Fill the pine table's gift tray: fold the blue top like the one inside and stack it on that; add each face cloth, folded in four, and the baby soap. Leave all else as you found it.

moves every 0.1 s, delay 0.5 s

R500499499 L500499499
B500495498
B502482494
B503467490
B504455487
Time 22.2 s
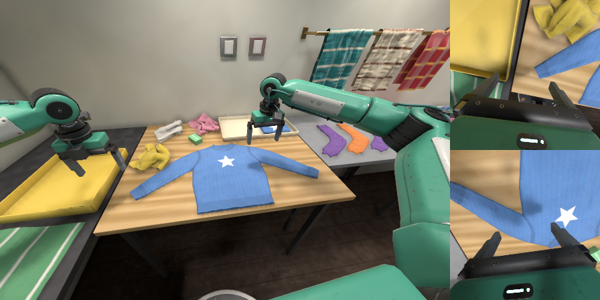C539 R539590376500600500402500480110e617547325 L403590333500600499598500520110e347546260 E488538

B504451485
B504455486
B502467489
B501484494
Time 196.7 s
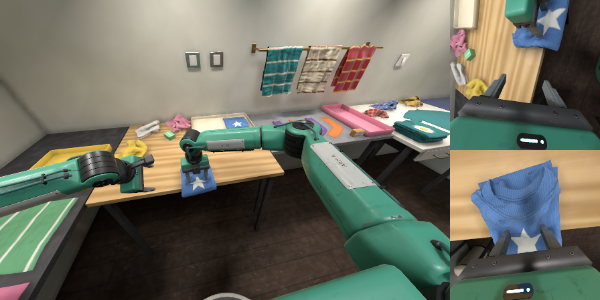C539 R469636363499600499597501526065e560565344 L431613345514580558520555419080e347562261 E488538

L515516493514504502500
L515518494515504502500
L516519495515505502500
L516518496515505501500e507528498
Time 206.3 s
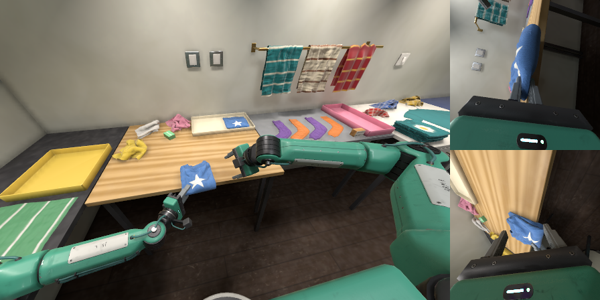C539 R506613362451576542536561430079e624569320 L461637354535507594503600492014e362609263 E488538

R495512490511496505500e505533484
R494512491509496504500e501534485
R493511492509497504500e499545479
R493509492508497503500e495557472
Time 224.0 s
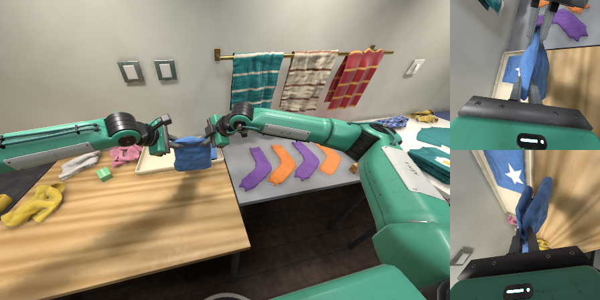C539 R476589373432567531521558421011e603562333 L457589369544567560521557421014e359545279 E488538

hold
hold
hold
hold
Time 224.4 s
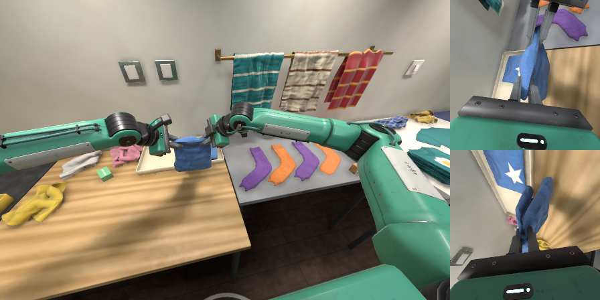C539 R476589374433567531521557421011e603562334 L457589369544567560521557421014e360545280 E488538

hold
R500499503502501500500 L500499503502501500500
R499499507505501501500 L499500508505501501500
R498500510506501501500 L498500511506501501500
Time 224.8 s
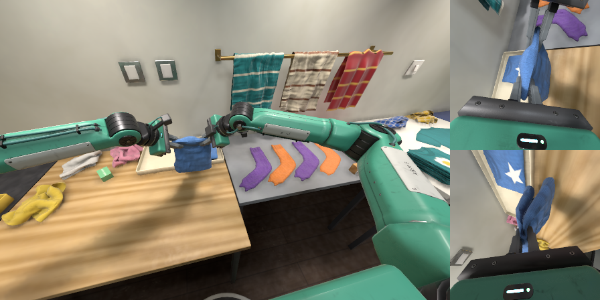C539 R476589374433567531521557421011e603562334 L457589369544567560521557421014e360545280 E488538

R498500513505502501500 L498500514505502501500
R498500516505502501500 L498500517505502501500
R498500519506502501500 L497500519506501501500
R498500521506502501500 L498500521506501501500
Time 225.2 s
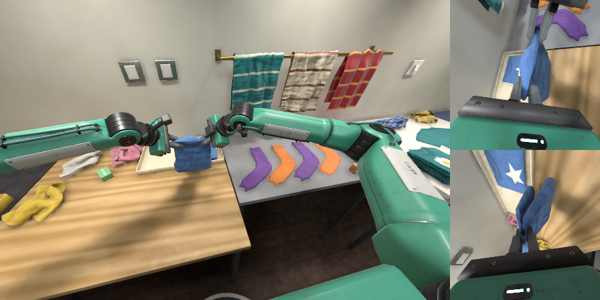C539 R476589374433567531521558421011e603562334 L457589370544567560521558421014e360546280 E488538

R498500522506502502500e495503502 L497500523506502501500
R498500523506502502500e492503503 L496500525506502501500
R497500524506502501500e490503504 L496500525506501501500
R497500525506502501500e490504504 L497500526506501501500
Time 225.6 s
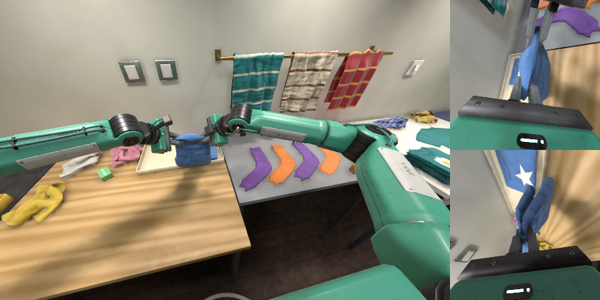C539 R475590381433563539518565426011e602564335 L456590377545562565517565426014e361548282 E488538

R497499526506502501500 L496500528506501501500e511503512
R497499527506502501500 L496500528506501501500e512503513
R497500527506502501500 L496499527506501501500e512503512
R497500526506502501500 L496500527506502501500
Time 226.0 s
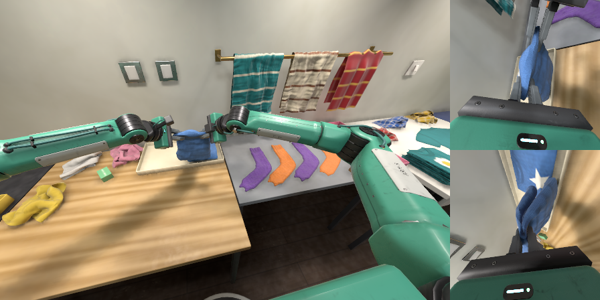C539 R474591391432557546515572432011e600566335 L455591387545557569515572432014e363550285 E488538

R497500525506502502500 L496500528506502501500
R497500525506502502500 L496500527507501501500
R497500525507501501500e485505504 L496500525507501501500
R497499523507502501500e487503503 L497500523506501501500
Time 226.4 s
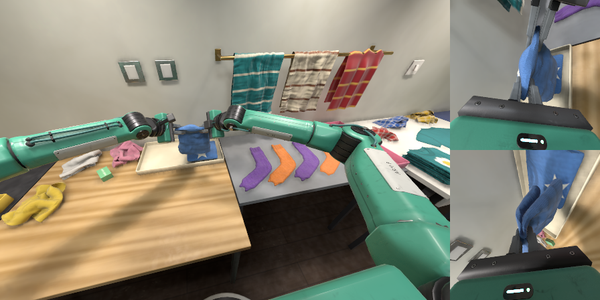C539 R472591402433553553512577438011e595566337 L453591400546551573512577438014e368552290 E488538

R498499521506502501500 L497499522506501502500
R498500519506502501500 L497500520506501502500
R498499518506502502500 L497499519506501501500
R498500515506502502500 L497500516506501501500
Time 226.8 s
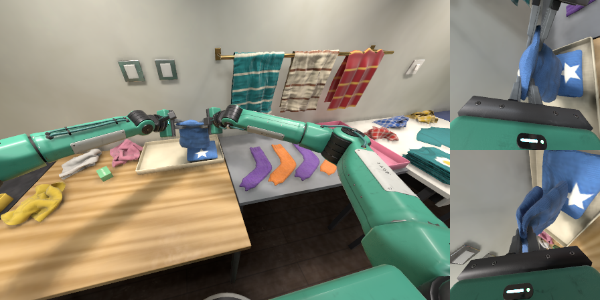C539 R471591414434547558509583444011e590569338 L452591412548545576510583445014e373553295 E488538

R499499513506502501500 L498499513507501501500
R499499509506502501500 L499499509507501501500
R499499506506501501500 L499499506506501501500
R500499502504501501500e496505500 L500499503
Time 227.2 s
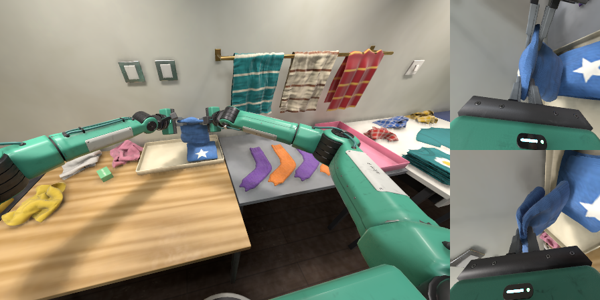C539 R470592424435540564507588452011e585571340 L450592423548540578507587452014e378558299 E488538

R501499500
L500498498501500500500
L500498497
hold
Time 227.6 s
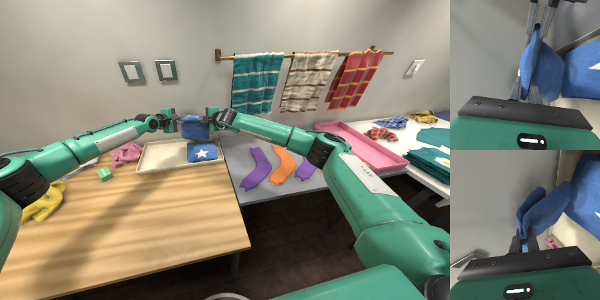C539 R469592431436534569504591459011e582576340 L449592430550533580504591460014e382566301 E488538

hold
hold
hold
R501498498
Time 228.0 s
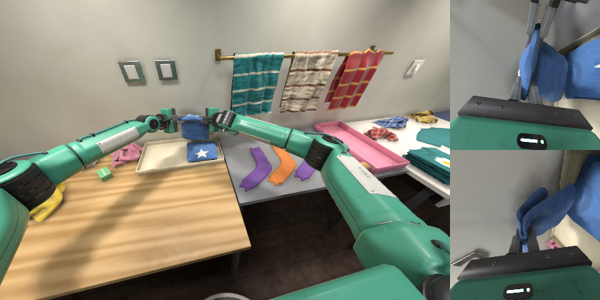C539 R469592432436531570503593462011e581577340 L449592431550531581504593462014e383569302 E488538

R501497498501500500500 L501497498
hold
hold
R500499499
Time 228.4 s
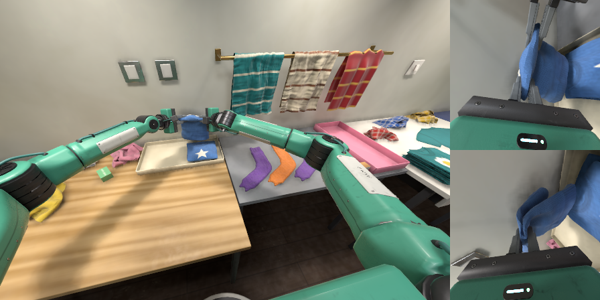C539 R469592432436531570503593462011e581577340 L449592431550531581504593462014e382569301 E488538

hold
hold
hold
hold
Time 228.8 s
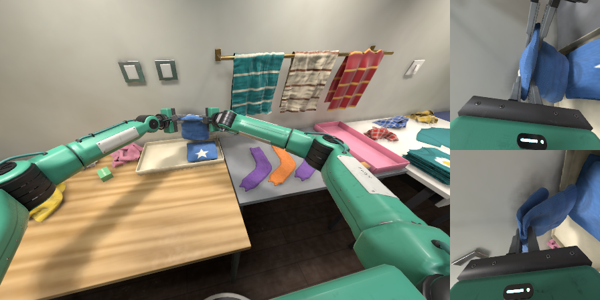C539 R469592431436531570503593463011e582577340 L449592431550531581504593462014e382568301 E488538

hold
hold
L501499497
R501501498 L501501497
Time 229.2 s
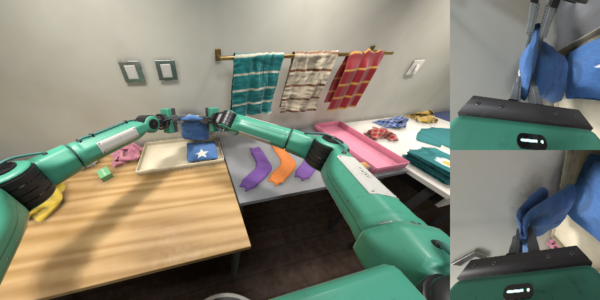C539 R469592432436531570503593463011e582577340 L449592431550531581504593462014e382568301 E488538

R502503498 L502503497
R502506498 L503506497e503500502
R503507498500499500500 L503507497e503499502
R503508498 L503507497501499501500e504503503
R503509498501499500500 L504508496
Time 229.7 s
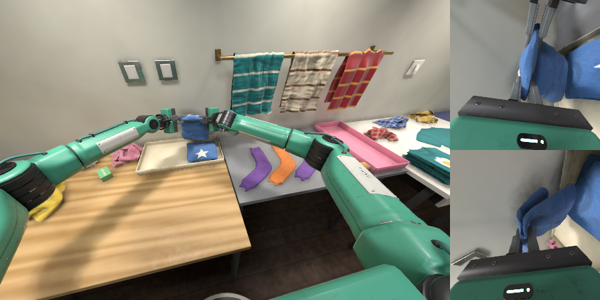C539 R469592432436531570503593463011e582577340 L449592430550531581504593463014e382568301 E488538

R503510497 L504509495
R504509496 L504509495500499500500
R504507495499499500500 L504507494499499500500
R504507494497499500500 L505506492497499500500e501500500
